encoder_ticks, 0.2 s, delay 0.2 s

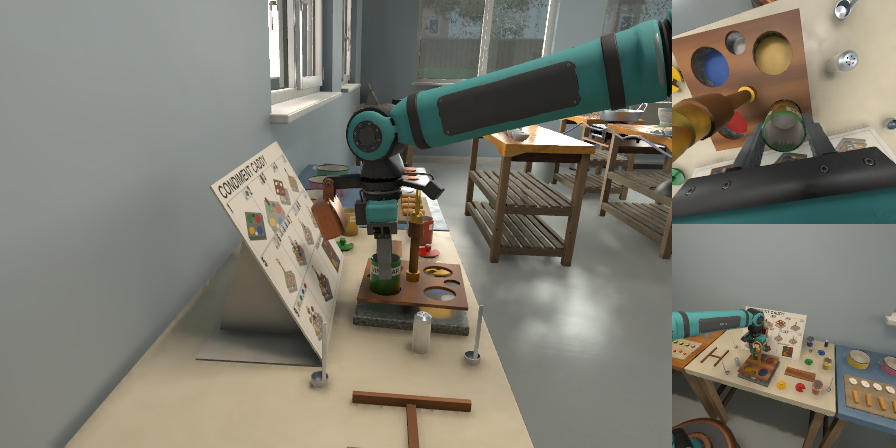R joints 17 -3 110 -2 78 -21, 573 -164 95, -9 0 -100, -8 100 1, 50. Camera 503 576 408, 20 -93 -31, -98 -21 1
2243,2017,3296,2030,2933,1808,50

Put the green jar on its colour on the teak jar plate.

2243,2019,3308,2030,2918,1809,40
